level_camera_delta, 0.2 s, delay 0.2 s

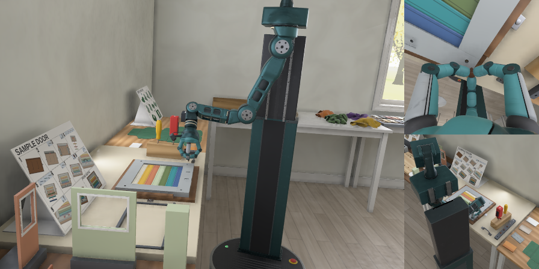R -32 524 1609, 0 100 1, 6 -1 100, 9, tips 0 -13 135, 11 6 135, -11 6 135. Base. Camera 1379, 2 24 97, 100 -7 0

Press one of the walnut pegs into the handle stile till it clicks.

R495501485499497500491t500503499i495497497m505497496
